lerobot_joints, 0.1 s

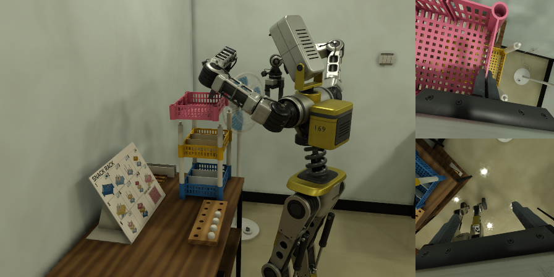R joints -21 133 28 113 -53 76 -143, 377 -278 388, 0 0 -100, 0 -100 0, 110. L joints 120 20 -94 87 -85 100 95, 492 87 460, 33 19 -92, 51 -86 0, 3. Torso joints 471. Base. Camera -735 1477 867, 63 -71 -32, -74 -67 -1
{"right_j1.pos": -21.0, "right_j2.pos": 132.8, "right_j3.pos": 28.3, "right_j4.pos": 112.8, "right_j5.pos": -52.8, "right_j6.pos": 76.3, "right_j7.pos": -143.2, "right_grip.pos": 100, "left_j1.pos": 120.0, "left_j2.pos": 19.6, "left_j3.pos": -94.3, "left_j4.pos": 86.6, "left_j5.pos": -84.6, "left_j6.pos": 100.0, "left_j7.pos": 94.9, "left_grip.pos": 2, "t1.pos": 470.9, "forward.pos": 0.0, "left.pos": 0.0, "turn_left.pos": 0.0}

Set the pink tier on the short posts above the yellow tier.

{"right_j1.pos": -21.0, "right_j2.pos": 132.7, "right_j3.pos": 28.3, "right_j4.pos": 112.8, "right_j5.pos": -52.7, "right_j6.pos": 76.3, "right_j7.pos": -143.3, "right_grip.pos": 100, "left_j1.pos": 117.6, "left_j2.pos": 9.9, "left_j3.pos": -95.1, "left_j4.pos": 75.8, "left_j5.pos": -86.3, "left_j6.pos": 98.5, "left_j7.pos": 93.5, "left_grip.pos": 0, "t1.pos": 471.0, "forward.pos": 0.0, "left.pos": 0.0, "turn_left.pos": 0.0}
